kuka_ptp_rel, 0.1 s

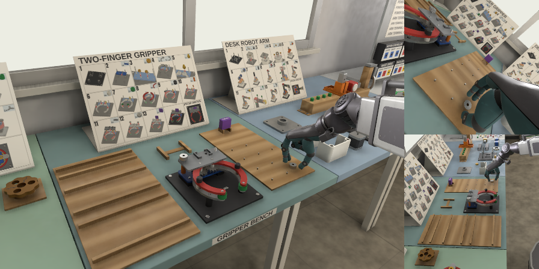R joints 31 73 52 34 -50 -62, 589 -224 26, 0 0 -100, 97 24 1, 32, tips 15 24 122, 24 71 123, 6 71 123, -9 31 78, -18 32 70. Torso joints 637. Base. Camera 83 401 510, 75 -45 -48, -49 -87 5

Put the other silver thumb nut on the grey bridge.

PTP_REL {A1 -0.03, A2 -0.29, A3 0.6, A4 0.13, A5 0.26, A6 -0.19}
GRIP(32.2)
